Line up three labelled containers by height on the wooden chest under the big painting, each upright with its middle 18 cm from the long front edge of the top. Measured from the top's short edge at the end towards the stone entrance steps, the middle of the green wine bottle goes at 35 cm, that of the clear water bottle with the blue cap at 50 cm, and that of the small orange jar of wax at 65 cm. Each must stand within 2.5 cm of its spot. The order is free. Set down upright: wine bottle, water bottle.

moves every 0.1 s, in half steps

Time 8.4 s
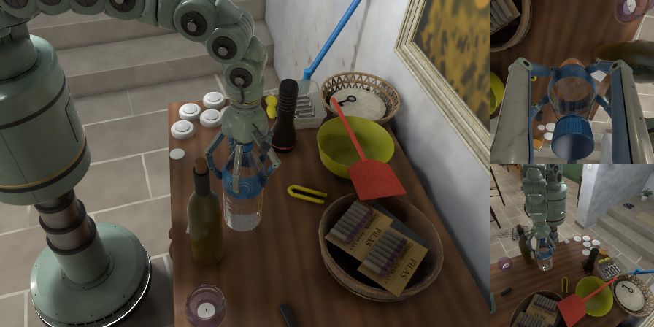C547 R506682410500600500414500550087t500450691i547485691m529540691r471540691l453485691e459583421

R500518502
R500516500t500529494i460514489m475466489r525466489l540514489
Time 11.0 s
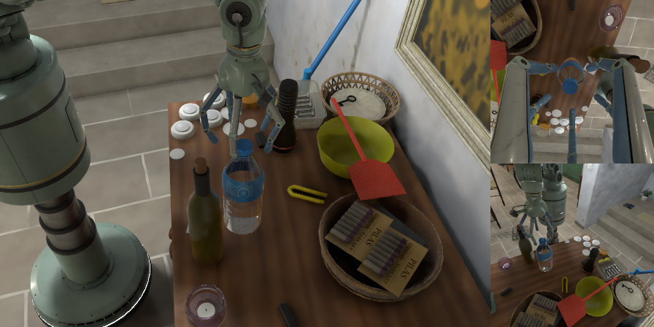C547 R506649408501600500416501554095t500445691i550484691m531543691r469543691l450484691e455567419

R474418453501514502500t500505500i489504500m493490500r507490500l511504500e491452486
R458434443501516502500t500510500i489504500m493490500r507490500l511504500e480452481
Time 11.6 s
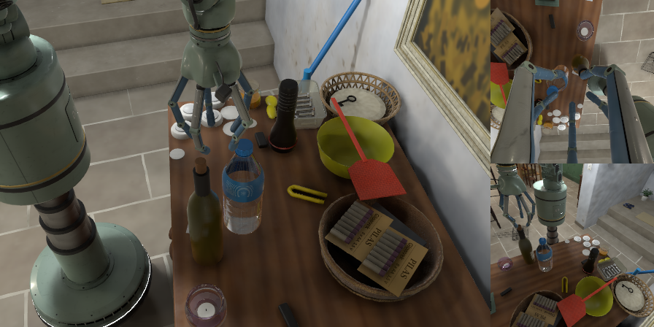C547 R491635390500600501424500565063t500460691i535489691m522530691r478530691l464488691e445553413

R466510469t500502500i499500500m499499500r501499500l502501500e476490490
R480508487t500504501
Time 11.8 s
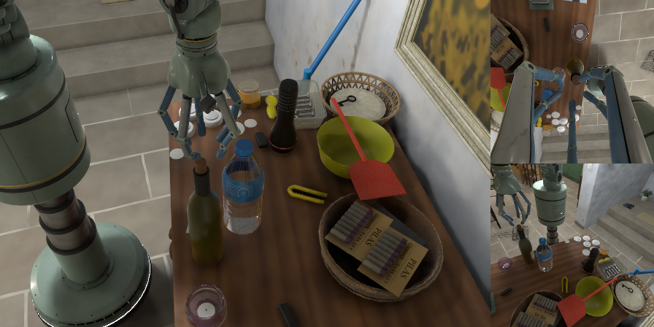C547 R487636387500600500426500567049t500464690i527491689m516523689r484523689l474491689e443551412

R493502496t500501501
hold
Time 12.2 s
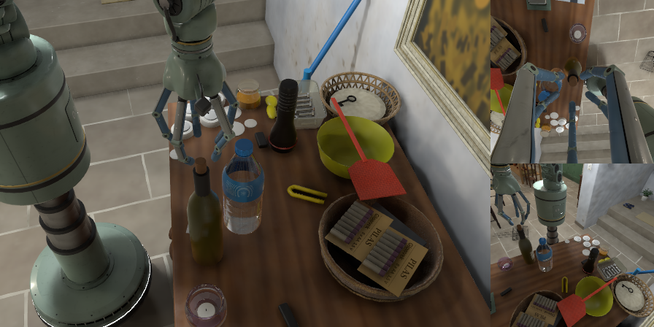C547 R486636386500600500426500567058t500464691i533489691m521528691r479528691l467489691e442551412

R498518500t500504500i496501500m498497500r502497500l503501500
R496538499t500508498i488504497m493490497r507490497l512504497
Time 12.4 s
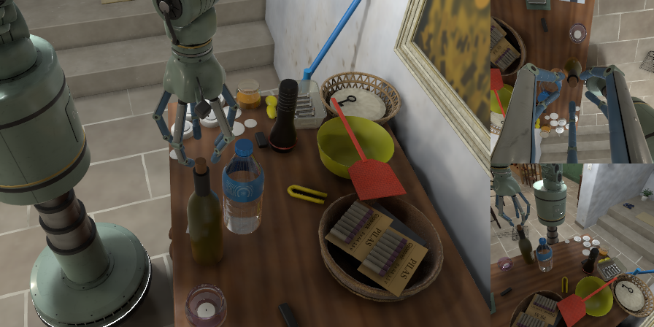C547 R486639386500600500426500567054t500467691i532490691m520527691r480527691l468490691e442551412

R498558500t500501500i499500500m499499500r501499500l502501500
R498566501t500505499i493502498m496494498r504494498l507502498
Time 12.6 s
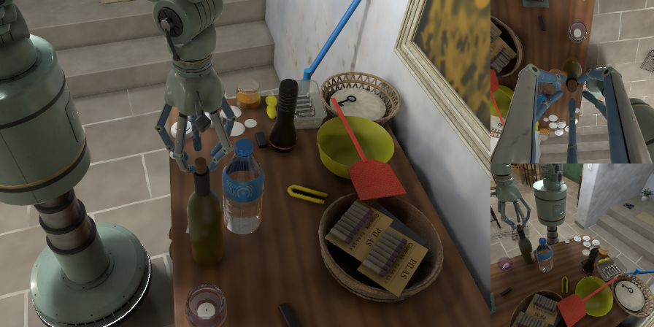C547 R486646386500600500426500567047t500469691i527491690m517523690r483523690l473491690e443553412

R500562500t500499502i504499502m502503502r498503502l496499502
R498554501t500501501i500500501m500500501r500500501l500500501
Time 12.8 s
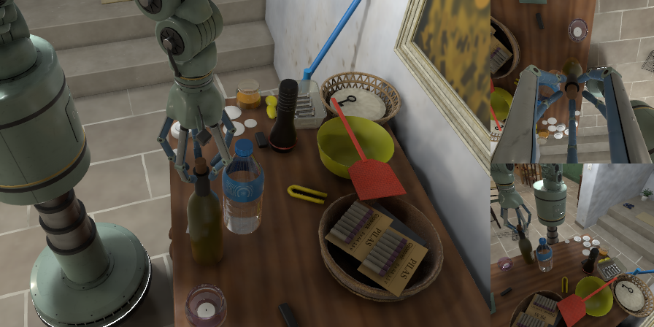C547 R486653386500600500426500567046t500470692i528491691m517524691r483524691l472491691e444557412

R502542500t500503501i498501502m499499502r501498502l502501502
R500530502t500506500m498497500l504501500
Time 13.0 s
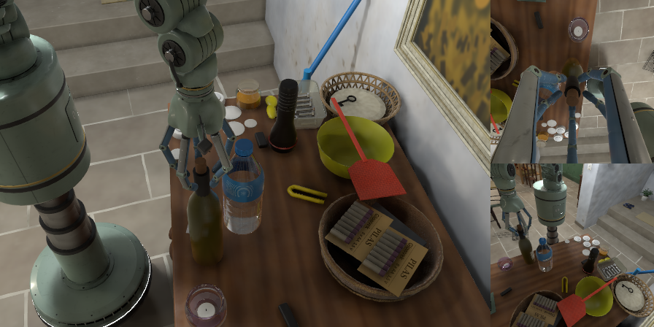C547 R486656386500600500426499567043t500472692i526491692m516523692r484522692l474492692e445558412

R500516500i495502500m497496500r503496500l505502500
Rt500505500i494502500m497496500r504495500l505502500
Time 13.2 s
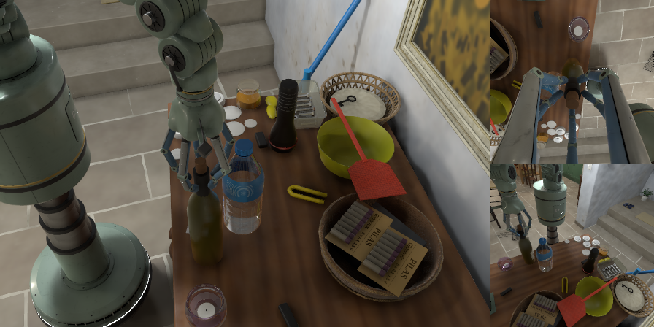C547 R486657386500600500426500567037t500476692i523492692m515520691r485520692l477493691e445559412

R500500500t500505500i494502500m497496500r504495500l505502500
Rt500505500i495502500m497496500r503495500l505502500
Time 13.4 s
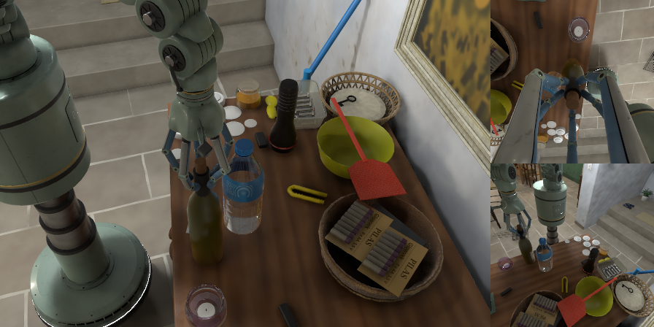C547 R486657386500600500426500567029t500479692i520494692m513518692r488516692l480494692e445559412

Rt500505500i494502500m497496500r504495500l505502500
Rt500502500i499500500m497496500r504495500l505502500
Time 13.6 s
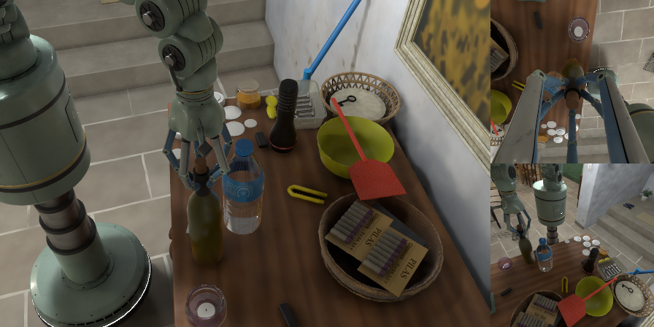C547 R486657386500600500426500567026t500480692i519494693m512516692r489515692l482494692e445559412

Rt500500499i499500499m499499500r501499499l501500500
Rt500515494i479507491m489485492r512484491l518506492
Rt500528488i462512481m479471483r522470482l534511482
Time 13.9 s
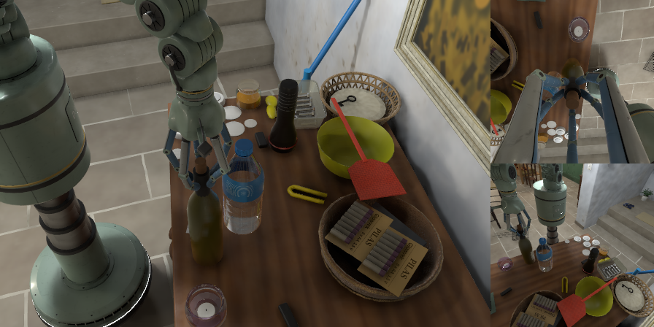C547 R486657386500600500426500567024t500481691i519494692m511515692r490514692l483494692e445559412

Rt500528488i462512481m479471482r522470481l535511481
Rr522470482l534511482
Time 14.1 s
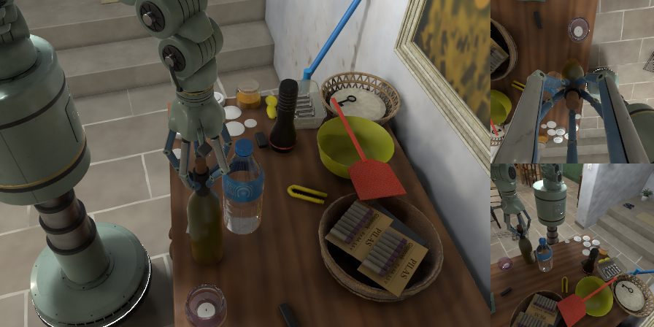C547 R486657386500600500426500567022t500482691i518494691m510514691r490513691l484495691e445559412

Rl534511483
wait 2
R497480503
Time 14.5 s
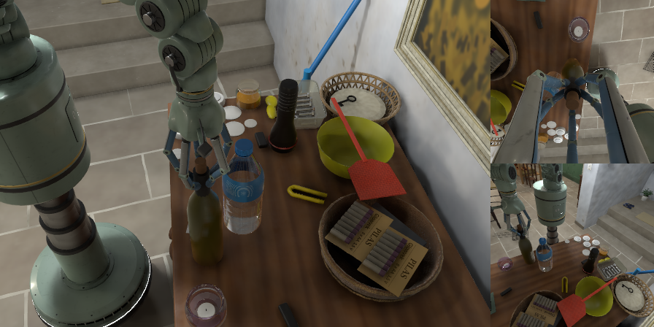C547 R486657386500600500426500567022t500482691i518494691m510514691r490513691l484495691e445559412

R493462511
R483448527t500528488i461512480m478470482r523469481l536511481
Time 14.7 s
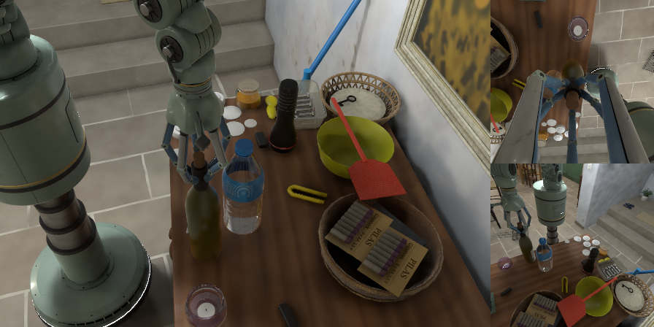C547 R485653388500600500426500567022t500482691i518494691m510514691r490513691l484495691e444557413

R473444543t500531485i457514476m476466478r525465477l540513477
R464452563t500534483i453515473m473462475r528461473l545514474
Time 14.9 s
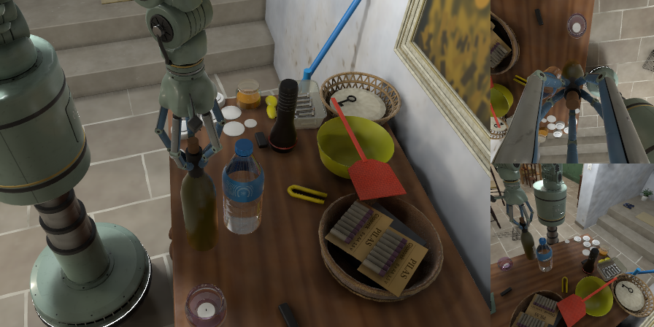C547 R481648393501600500426501567022t500482691i517494691m510514691r490513691l484495691e441551418

R458468582t500536482i451515471m472461473r529460471l547515472
R466476591m472461473l546514472
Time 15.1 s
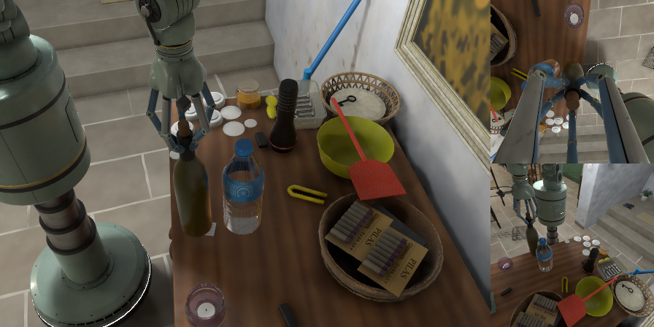C547 R477646402501600499426501567021t500482691i517494691m510514691r490513691l484495691e438545426

R484480593l546514472
R502484595
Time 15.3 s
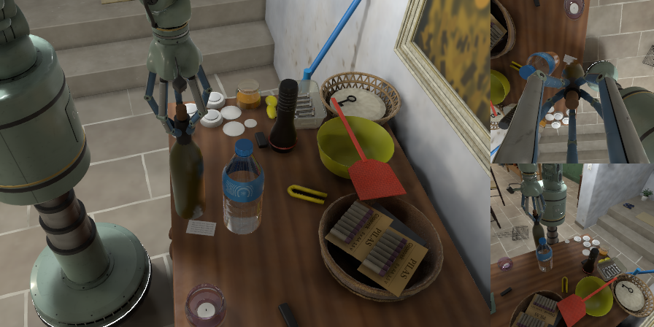C547 R475645412501600500426501567021t500482691i517494691m510514691r490513691l484495691e436542434

R520486597
R539490596
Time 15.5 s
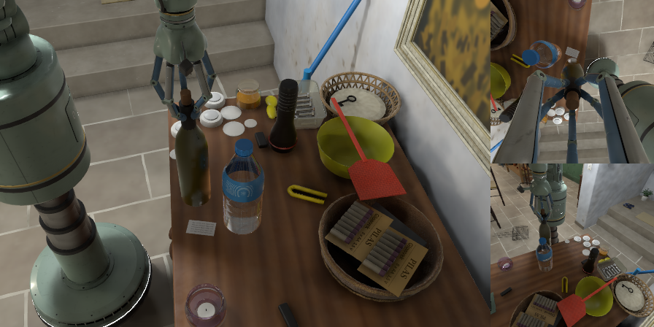C547 R478644422500600499426501567021t500482691i517494691m510514691r490513691l484495691e436541442

R550496592
R561502582
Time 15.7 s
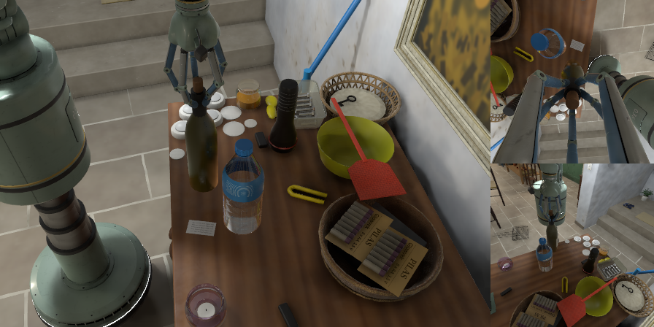C547 R483644432499600499426500567021t500482691i517494691m510514691r490513691l484495691e439542448

R565508571
R566510559
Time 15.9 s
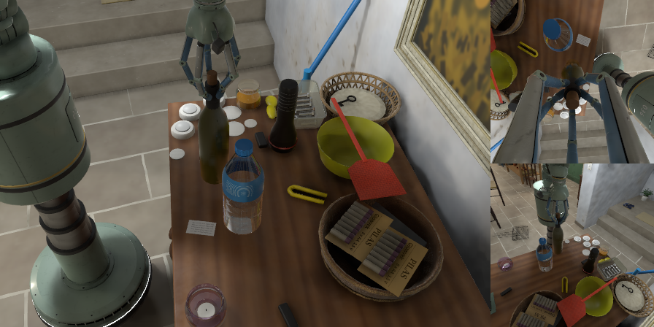C547 R491645439499600499426500567021t500482691i517494691m510514691r490513691l484495691e444545452

R556514548
R546518538
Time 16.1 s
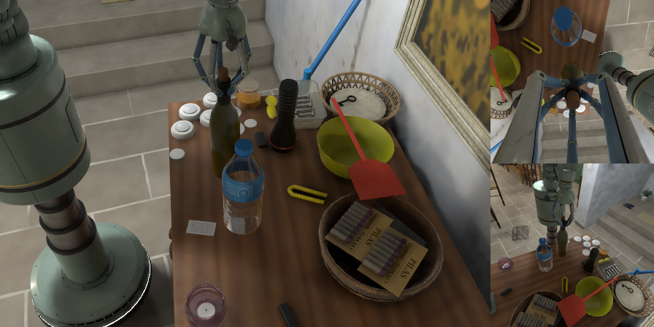C547 R496647444499600499426500567021t500482691i517494691m510514691r490513691l484495691e448549453

R538520530
R524522518e516530500
